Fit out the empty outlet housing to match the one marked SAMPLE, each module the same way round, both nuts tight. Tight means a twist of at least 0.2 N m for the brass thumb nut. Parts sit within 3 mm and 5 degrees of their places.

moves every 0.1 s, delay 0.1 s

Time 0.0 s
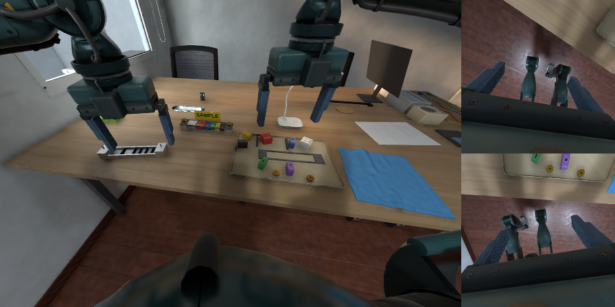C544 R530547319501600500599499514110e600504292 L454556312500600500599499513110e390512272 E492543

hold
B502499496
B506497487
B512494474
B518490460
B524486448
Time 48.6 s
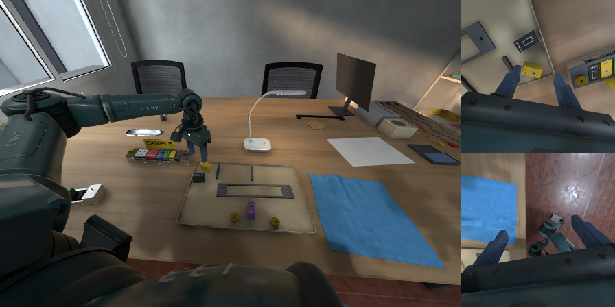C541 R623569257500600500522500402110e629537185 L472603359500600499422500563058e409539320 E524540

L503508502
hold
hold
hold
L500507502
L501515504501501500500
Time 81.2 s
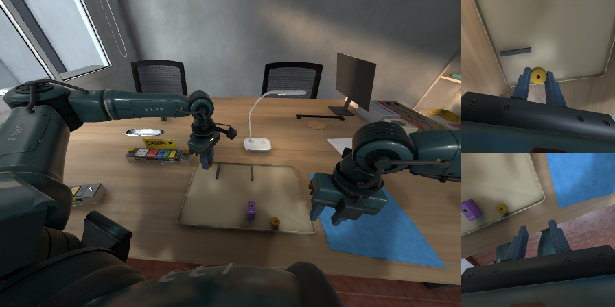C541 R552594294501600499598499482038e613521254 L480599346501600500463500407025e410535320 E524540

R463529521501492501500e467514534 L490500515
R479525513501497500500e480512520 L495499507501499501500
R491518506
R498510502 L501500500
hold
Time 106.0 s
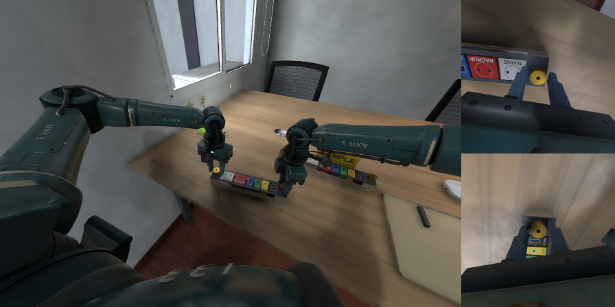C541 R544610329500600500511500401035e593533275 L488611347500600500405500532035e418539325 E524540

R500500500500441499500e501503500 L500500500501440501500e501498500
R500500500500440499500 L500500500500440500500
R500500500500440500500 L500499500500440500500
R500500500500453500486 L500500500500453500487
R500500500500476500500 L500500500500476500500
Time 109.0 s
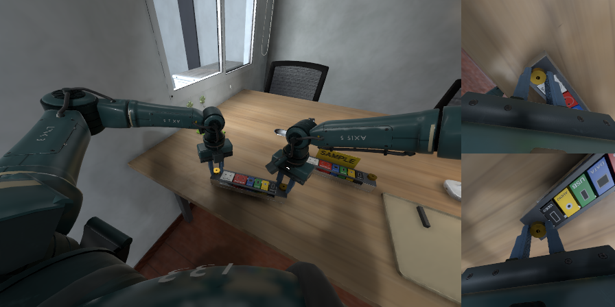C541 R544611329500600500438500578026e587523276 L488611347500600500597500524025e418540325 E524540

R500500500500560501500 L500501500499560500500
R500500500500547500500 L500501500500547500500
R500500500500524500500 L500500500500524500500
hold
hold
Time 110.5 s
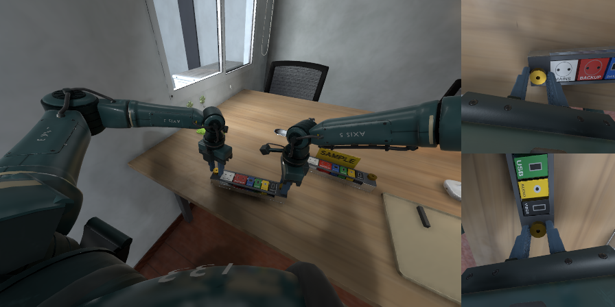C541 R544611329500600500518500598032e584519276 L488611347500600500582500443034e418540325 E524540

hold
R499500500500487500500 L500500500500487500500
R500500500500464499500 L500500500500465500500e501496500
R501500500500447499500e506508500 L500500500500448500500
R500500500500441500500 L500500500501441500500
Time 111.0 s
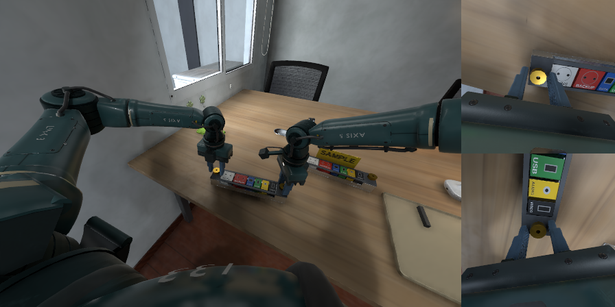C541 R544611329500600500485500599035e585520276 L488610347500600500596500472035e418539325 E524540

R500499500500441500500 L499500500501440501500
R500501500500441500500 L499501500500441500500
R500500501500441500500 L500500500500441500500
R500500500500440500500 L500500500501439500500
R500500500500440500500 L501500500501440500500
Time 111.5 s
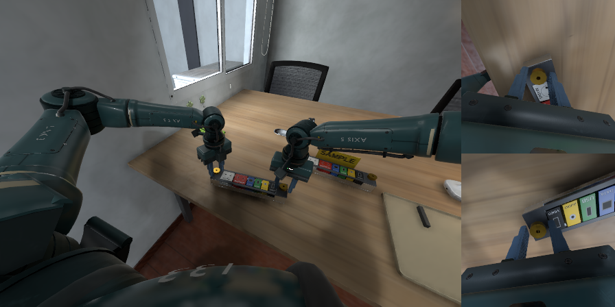C541 R544611329500600499406500535035e589526276 L488611347500600500571500571035e418539324 E524540

R500501500500440500500e504505499 L500500500500440500500e501498499
R500500500500440500500 L500500500500440500500
R500500500500441500500 L500500500501441500500
R500500500500441500500 L500500500501441500500
R500500500500440500500 L500500500500440500500e500499500
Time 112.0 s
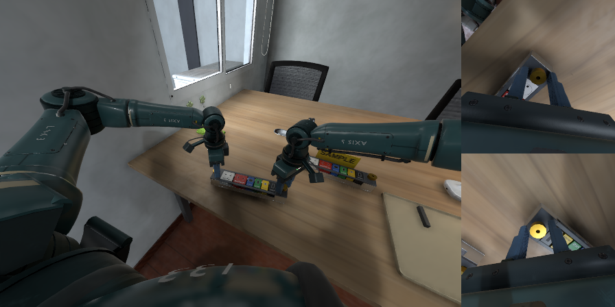C541 R544611329500600499424500435035e591530276 L488611347500600500472500596035e418539325 E524540

R500500500500440500500 L500500500500440500500
R501500500500441500500 L500500500501441501500
R500500500500440500500 L500500500501440501500
R500501499500440500500 L500500500500440500500e501497500
R500500500500441500500e502504499 L500500500500441500500
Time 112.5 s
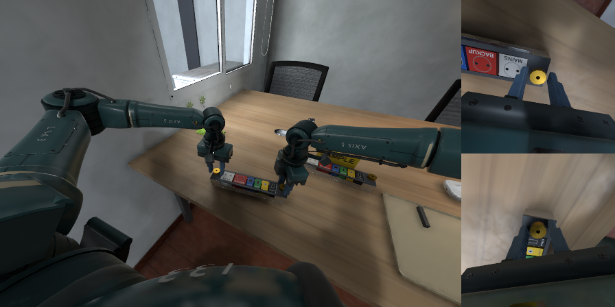C541 R544611329500600499522499402035e593534275 L488611347500600500402500521035e418540325 E524540

R500500500500441500500 L500500500501441500500
R500500500500440500500 L500500500501440500500
R500501500500439500500 L500501500500439500500
R500500500500453500486 L500500500500453500487
R500500500500477500500 L500500500500477501500
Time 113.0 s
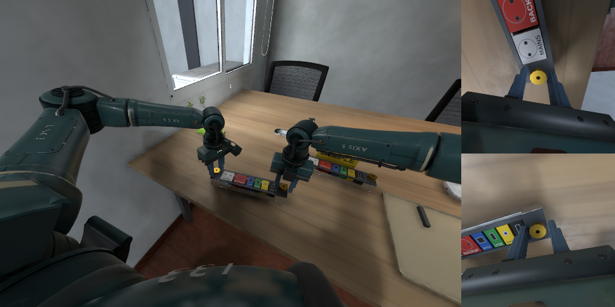C541 R544611329500600500596500471035e594537275 L488611347500600500434500425035e418539324 E524540

R500500500 L500500500500493500500
L500500500500499500500
L500500500500500500495
R500500500500500500493
R500500500500513500504 L500500500500513500500
R500500500500535500500e498495501 L500500500500536500500
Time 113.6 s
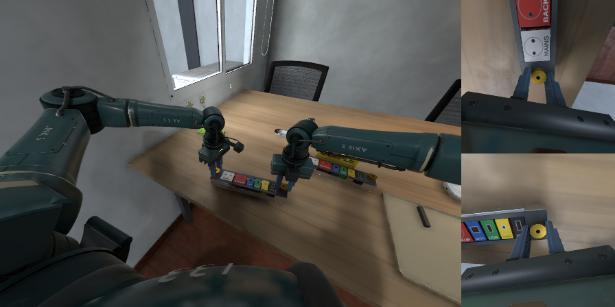C541 R544611329500600500598500482026e594537275 L488611347500600500443500418025e418539325 E524540

R500500500500552500500 L500500500500553500500
R500500500500558500500 L500500500499559500500
R500500500500560500500 L500500500499560500500e500500500
R500500500500560500500e496491501 L500500500499560500500
R500500500500559500500 L500500500500559500500
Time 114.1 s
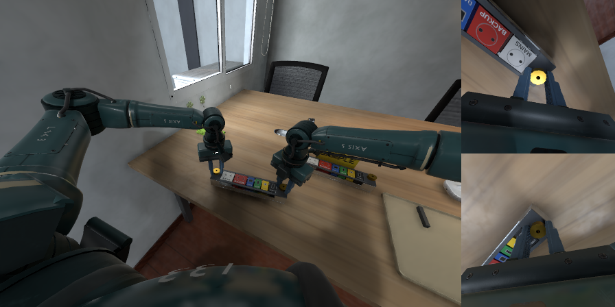C541 R544611329500600500551500414026e593535275 L488611347500600500400500490025e418540325 E524540

R500500500500560500500 L500500500499560500500
R500500500500560500500 L500500500499560500500e500498500
R500500500500560500500 L500500500499559500500
R500500500500560500500 L500500500499560499500
R500500500500560500500 L500500500499560499500
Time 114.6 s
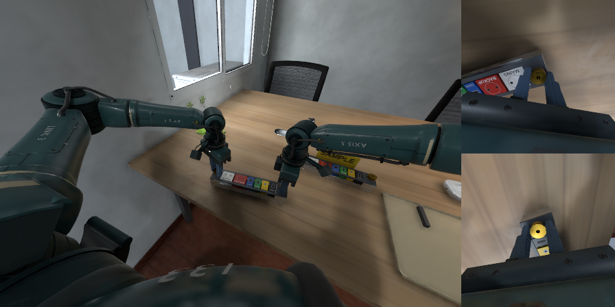C541 R544611329500600500449500414026e591531275 L488611347500600500443500582025e418539325 E524540

R500500500500560500500 L500500500499560499500e498499499
R500500500500559500500e495490500 L499500500500559500500
R500500500500559500500 L499500500500559500500
R500500500500560500500 L499500500499560500500
R500500500500560500500 L500500500499560500500
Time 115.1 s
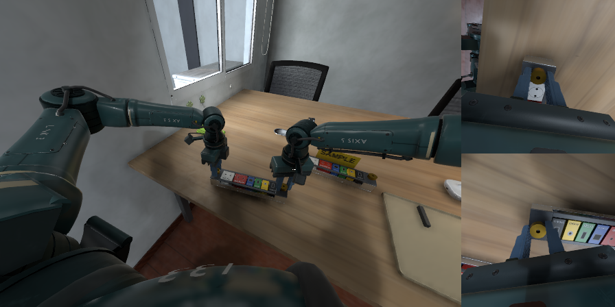C541 R544611329500600500400500503026e589527276 L488611347500600500545500590025e418539325 E524540

R500500500500560500500 L500500500499560500500e500498500
R500500500500560500500 L500500500500560500500
R500500500500560500500 L500500501500560500500
R499500500500559500500e491487500 L500500501499559500500
R499499500500559500500 L500500500499559500500
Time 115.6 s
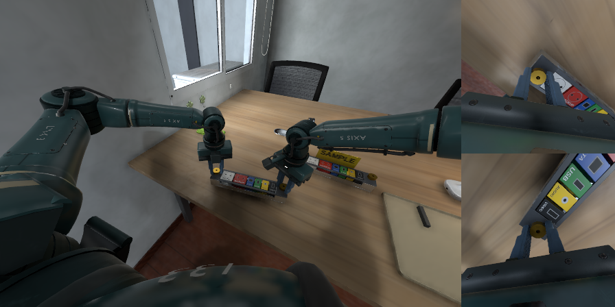C541 R544611329500600500455500590026e587523276 L488611347500600500600500503025e418539325 E524540

R500499500500547500500 L500500500500547500500
R500499500501524500500 L500500500500525500500
hold
R500499500500501500500
hold
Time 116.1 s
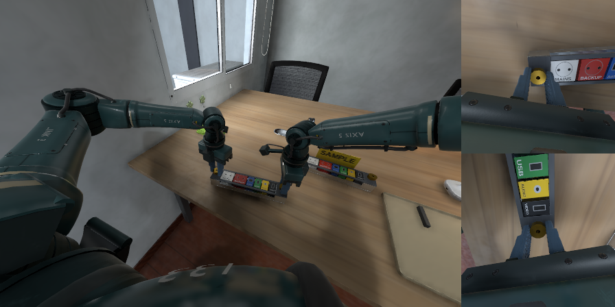C541 R544611329500600500517500598026e584519276 L488611347500600500582500443025e418540325 E524540

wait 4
R500499501
hold
hold
hold
R500498500500500500510 L500500500500500500510
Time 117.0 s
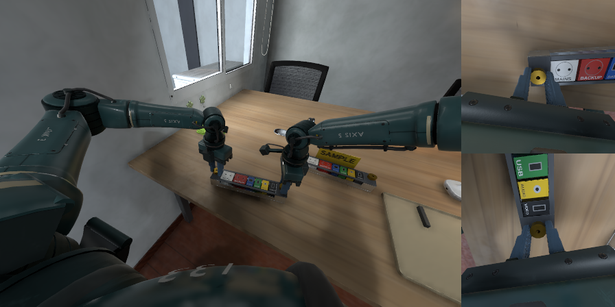C541 R544611329500600500518500598026e584519276 L488611347500600500582500443025e418540325 E524540

R500498500500500500509
hold
R500501499
R500501499500487500500 L500500500500488500500
R500501500500464500500 L500500500500465500500e500498500
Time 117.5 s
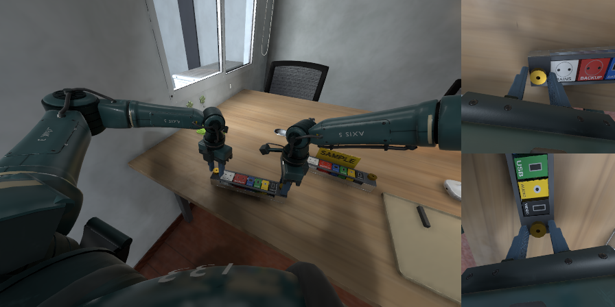C541 R544611329500600500516500599035e584519276 L488611347500600500583500444035e418540325 E524540

R500500500500447500500 L500500500500447500500
R500500500500442500500 L500500500501441500500
R500501500500440500500 L500500500501440500500e501498500
R500501500500441500500 L500500500501441500500
R501500500500440500500 L500499500500440500500
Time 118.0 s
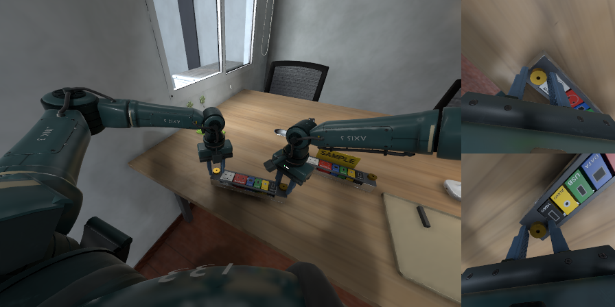C541 R544611329500600500429500571035e588524276 L488611347500600500594500534035e418539325 E524540

R500499500500440499500 L500499500500440500500
R500500500500440499500e503506500 L500500500500440500500
R500501500500440500500 L500501500501440500500
R500500500500441500500 L500501500501441500500e500499500
R500500500500440500500 L500500500500440500500
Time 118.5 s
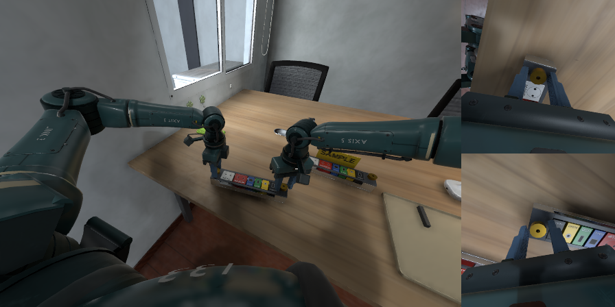C541 R544611329500600500404500472035e590528276 L488611347500600500515500599035e418540325 E524540

R500500500500440500500 L500500500500440500500
R500501500500440500500 L500500500500440501500e500498500
R500500500500441500500 L500500500501441501500
R500500500500441500500 L500499500501441500500
R500500500500441500500e502502499 L500500500501440500500
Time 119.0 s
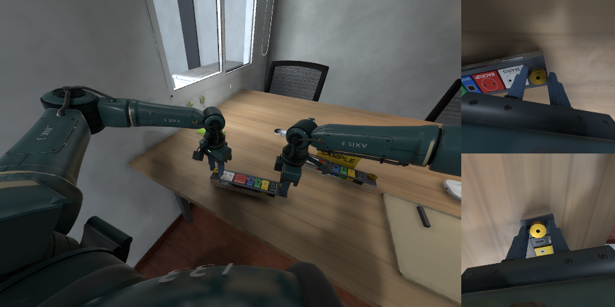C541 R544611329500600500480500402035e592533275 L488611347500600500420500560035e418539325 E524540

R500500500500441500500 L500500500500441500500
R500499500500440500500 L500500500500440500500e500499500
R500501500500440499500 L500500500500440500500
R500500500500440499500 L500500500501440501500
R500500500500441500500 L500500500501441501500e500498500
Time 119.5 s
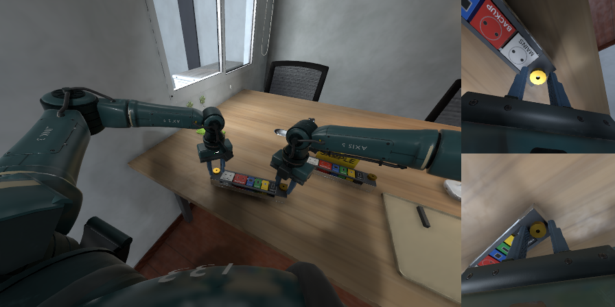C541 R544611329500600500576500435035e593535275 L488611347500600500409500458035e418539325 E524540

R500500500500453500487 L500500499500453500487
R500500500500476500500 L500500500500476500500
R500500500 L500500500500493500500
hold
R501500500500500500493 L500500500500500500495
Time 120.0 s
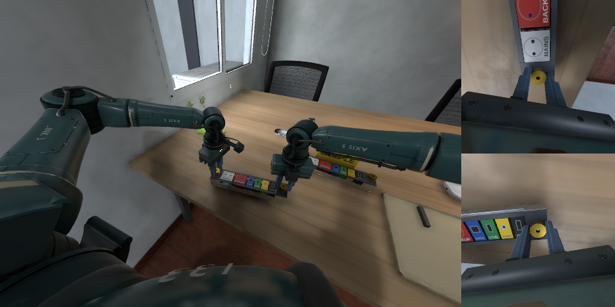C541 R544611329500600500599500483026e594537275 L488611347500600500443500418025e418539325 E524540

hold
R501500500500513500500 L500500500500513500500
R501500500500536500500 L500500500500536500500
R501500500500553500500 L500500500499553500500e500499500
R501500500500559500500 L500500500499558500500
R501500500500560500500e497493501 L500500500499559500500
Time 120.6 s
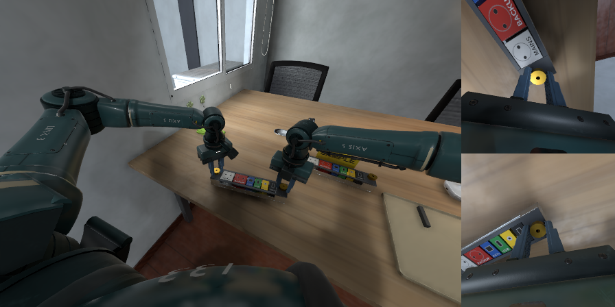C541 R544611329500600500576500435026e594536275 L488611347500600500409500459025e418539325 E524540

R501500500500561500500 L500500500500560500500
R501500500500561500500 L500500500500560500500
R500500500500560500500 L500500500499559500500e500498500
R500500500500560500500 L500500500499560500500
R500500500500560500500e497492500 L500500500499560500500
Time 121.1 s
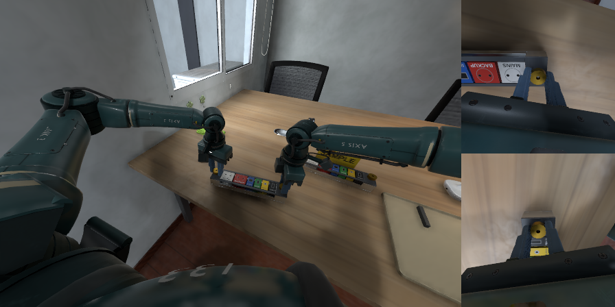C541 R544611329500600500479500402025e592534275 L488611347500600500420500559025e418540325 E524540

R500500500500560501500 L500500500499561499500
R500500500500560501500 L500500500499560499500e501498500
R500500500500560500500e496490500 L500500500499560500500
R500500500500560500500 L500500500499560500500
R500500500500559500500 L500500500499559500500
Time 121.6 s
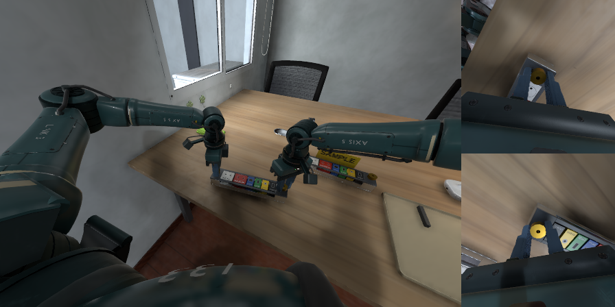C541 R544611329500600500404500472025e591530275 L488611347500600500515500599025e418539325 E524540

R500500500500559500500 L500500500499559500500
R500500500500559500500 L500500500499559500500
R500500500500560500500 L500500500499560500500
R500500500500560500500e493488500 L500500500499560500500e501499500
R500500500500560500500 L500500500499560500500
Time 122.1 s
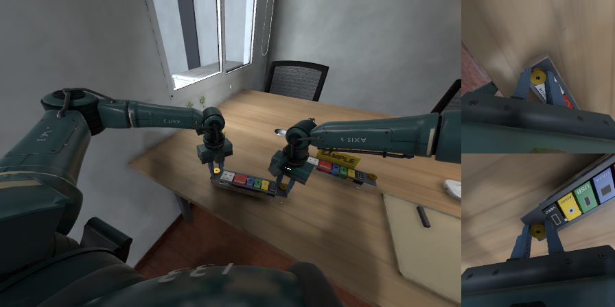C541 R544611329500600500429500570025e589526276 L488611347500600500594500535025e418540325 E524540

R500500500500560500500 L500500500499560500500
R500500500500560501500 L500500500499560500500
R500500500500547500500 L500500500500547500500
R500500500500524500500 L500500500500524500500
hold
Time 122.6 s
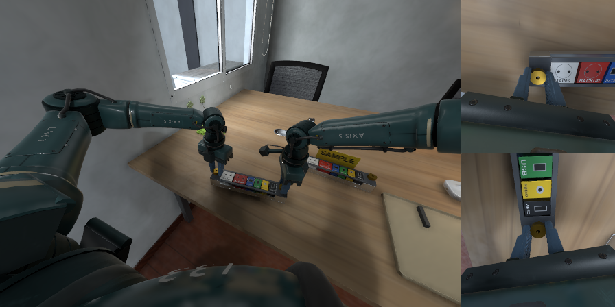C541 R544611329500600500515500599025e585520276 L488611347500600500583500445025e418540325 E524540

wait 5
R500500499
hold
hold
R500500500500500500510 L500500500500500500510
hold
hold
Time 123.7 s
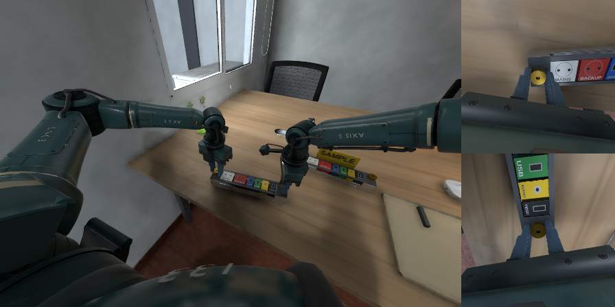C541 R544611329500600500517500598027e584520276 L488611347500600500582500443025e418540325 E524540

hold
R500500500500488500500 L500500500500488500500e501496500
R500500500500468500500 L500500500500468500500
R500501500500452500500e506507500 L500500500500452500500
R501500500500446500500 L500500500501446500500
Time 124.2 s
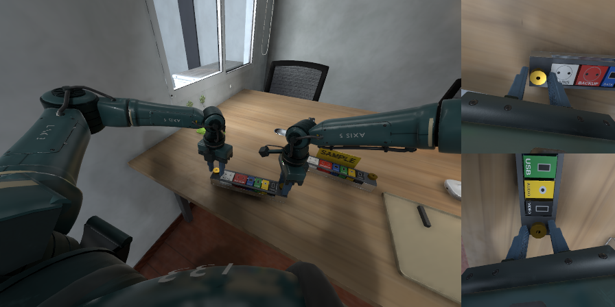C541 R544611329500600500497500600035e585521276 L488611347500600500592500461035e418539325 E524540

R500500500500445500500 L499500500501445500500
R500501500500445500500 L500501499500445500500
R500500500500445500500 L500500500500445500500
R500500500501445500500 L500500500500445500500
R501500500501446500500 L500500500501445500500e501497500
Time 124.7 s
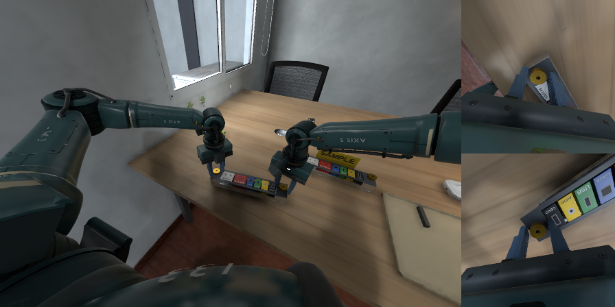C541 R544611329500600499416500554035e589526276 L488611347500600500584500554035e418540325 E524540

R500500500500445500500 L500500500501445500500
R500500500500445499500e502505500 L500500500500446500500
R500500500500446499500 L500500500500446500500
R500500500500458500487 L500500500500457501487
R500501500500478500500 L500500500500478501500
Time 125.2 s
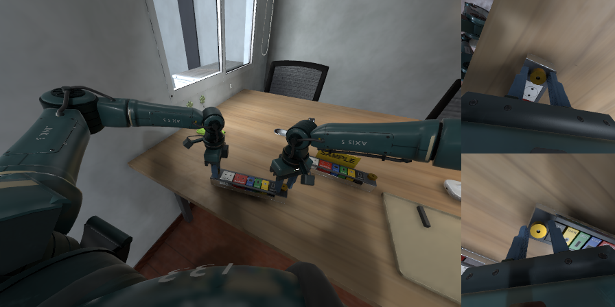C541 R544611329500600500409500459035e591530275 L488611347500600500501500600035e418539325 E524540

hold
R500500500500500500495
R500500500500512500500 L500500500500512500495
R500500500500532500500 L500500500500532499500
R500500500500548500500 L500500500500548499500
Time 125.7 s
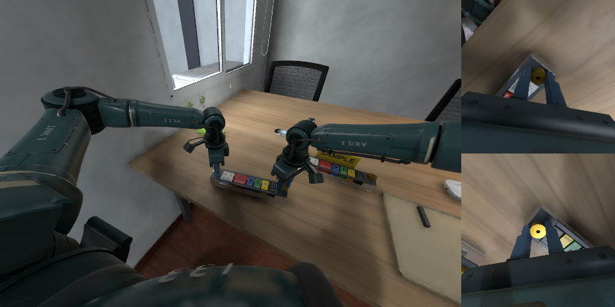C541 R544611329500600500415500447025e591530275 L488611347500600499487500599025e418539325 E524540

R500500500500553500500e496491500 L500500500500553500500
R500500500500553501500 L500500500500553500500
R500500500500553501500 L500500500499554500500e500498500
R500500500500554500500 L500500500499554500500
R500500500500554500500 L500500500499554500500
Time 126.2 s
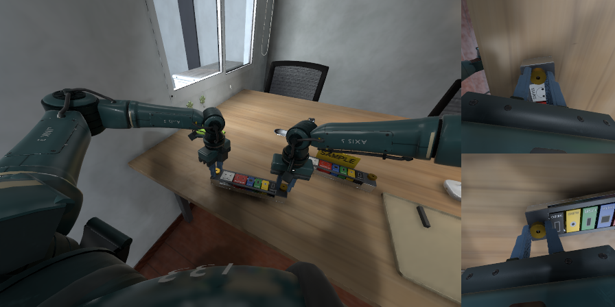C541 R544611329500600500406500534025e589527276 L488611347500600500570500571025e418540325 E524540

R500500500500547500490 L500500500499546500490
R500500500500535500500 L500500500500535500500
R500500500500525500500 L500500500500526500500e500498500
R500500500500522500500 L500500500500523500500
R500500500500517500500 L500500500500518500500
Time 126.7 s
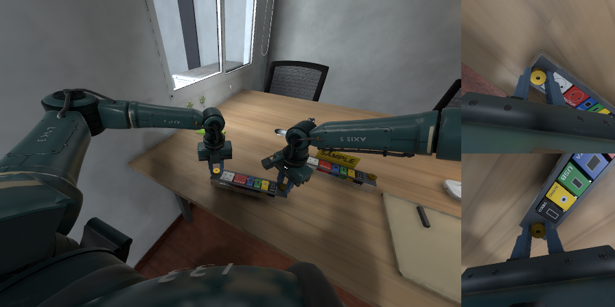C541 R544612329500600500453500588025e587524276 L488611347500600500600500507025e418540325 E524540

R500500500500509500500 L500500499500511500500
hold
L500500500
hold
R500500500500508500500 L500500500499508501500
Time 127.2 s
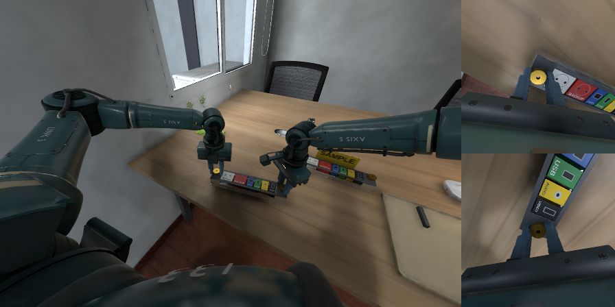C541 R544612329500600500467500594025e587524276 L488612347500600500600500490025e418540324 E524540

R500500500500521500500e495494500 L500500500499521500500
R500500500500523500500 L500500500500523500500
R500500500500513500500 L500500500500514500500
hold
R500500500500502500500
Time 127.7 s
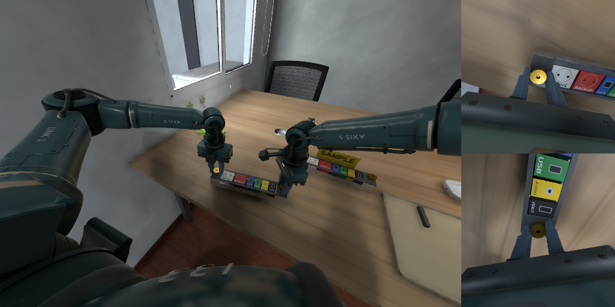C541 R544611329500600500490500599025e586521276 L488611347500600500594500467026e418540325 E524540

hold
hold
R500500500500507500500
R500500500500512500516 L500500500500500500514
R500500501500510500500
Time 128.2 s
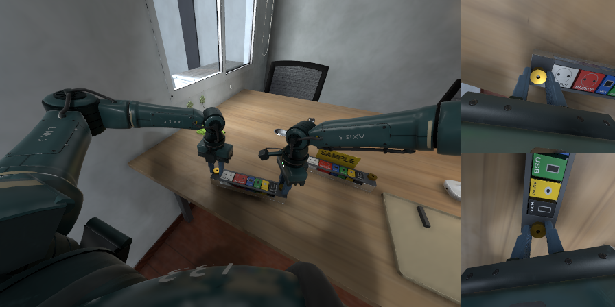C541 R544611329500600500496500600025e585521276 L488611347500600500594500466026e418540325 E524540

hold
hold
R500498499 L500498500
R500491499 L500491500
R500481500 L500482500
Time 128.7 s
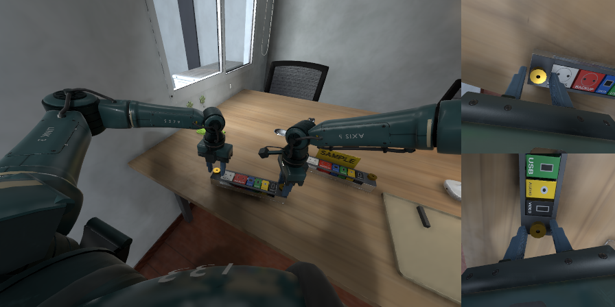C541 R544611328500600500502500600041e585521276 L488611347500600500594500466040e418540325 E524540

R500472500 L500472500e498486498
R500466500 L500465499
R500463500 L500463499
R500463500 L500464500
R500469500 L500469500
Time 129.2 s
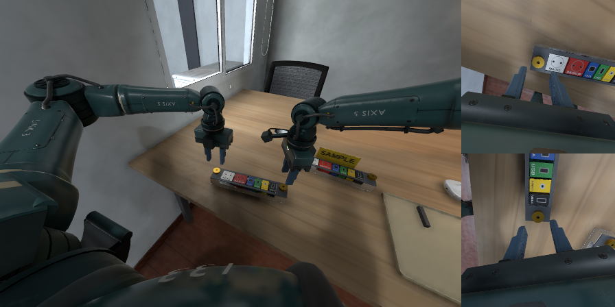C541 R544595329500600500502500600041e586513273 L488595347500600500594500466040e417534324 E524540

R500476500 L500476500
R500487500 L500487500
L500496500
hold
hold
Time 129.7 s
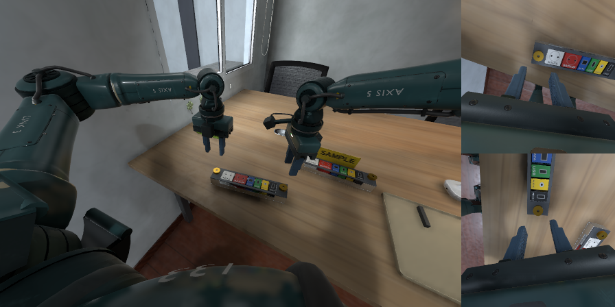C541 R544586329500600500502500600041e586509270 L488586347500600500594500466040e417531323 E524540

R500500500
hold
hold
hold
hold
